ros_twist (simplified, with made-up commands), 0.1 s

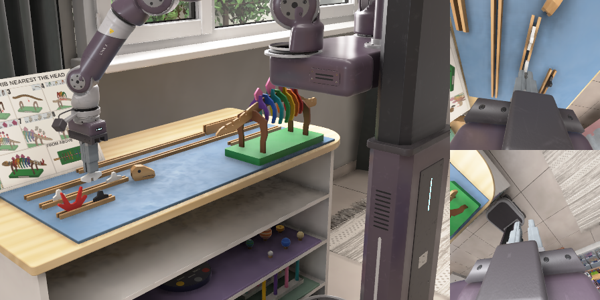R 145 -438 1009, 0 0 -100, -47 -88 0, 16. L 455 495 811, 1 0 -100, -100 -5 -1, 5. Base. Camera -696 1192 1280, 66 -68 -31, -72 -69 -2

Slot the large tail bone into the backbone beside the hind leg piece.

right_twist: {linear: {x: 0.000, y: 0.000, z: 0.000}, angular: {x: 0.00, y: 0.00, z: 0.00}}
right_gripper: {position: 0.016}
left_twist: {linear: {x: -0.065, y: -0.223, z: 0.125}, angular: {x: 0.04, y: -0.04, z: 0.77}}
left_gripper: {position: 0.000}
cmd_vel: {linear: {x: 0.000, y: 0.000}, angular: {z: 0.00}}
